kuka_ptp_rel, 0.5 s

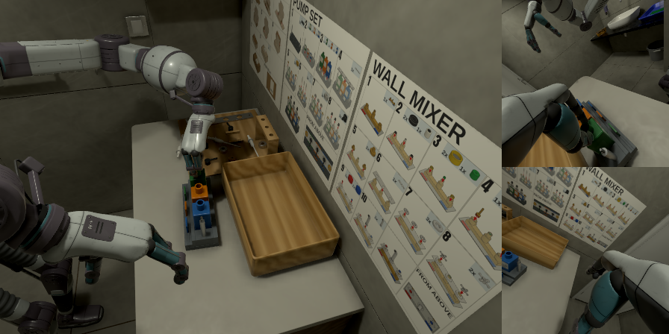R joints 62 61 -17 125 61 -99 38, 613 -354 1210, 1 0 -100, 100 0 1, 119, tips 21 -14 152, 30 130 154, 6 130 154. L joints 92 41 -75 91 109 -72 -57, 694 77 1037, 1 -3 -100, 20 98 -3, 6, tips 22 -40 153, 23 -78 154, 9 -55 79. Torso joints 513. Camera 765 -637 1711, 10 72 -69, 99 -11 2

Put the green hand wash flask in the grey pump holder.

R: PTP_REL {A1 -0.15, A2 -0.02, A3 -0.08, A4 -0.05, A5 -0.08, A6 0.09, A7 -0.01}
L: PTP_REL {A1 -0.32, A2 0.00, A3 -1.10, A4 -0.44, A5 0.13, A6 1.01, A7 -0.91}
L: GRIP(0.0)
